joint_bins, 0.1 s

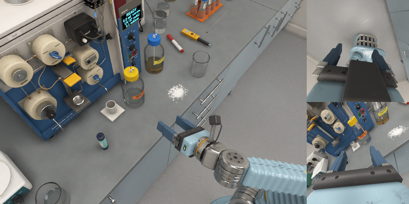R joints 45 -40 38 113 -57 46 -88, 369 -386 1009, 57 -77 -28, -80 -43 -42, 70. L joints -30 13 -7 60 -19 115 16, 425 203 954, 0 0 -100, 0 -100 0, 94. Torso joints 250. Camera 448 -49 1635, -4 -56 -83, -100 7 0

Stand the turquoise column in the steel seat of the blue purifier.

140 130 133 134 107 101 135 190 128 128 128 127 128 128 128 255 128
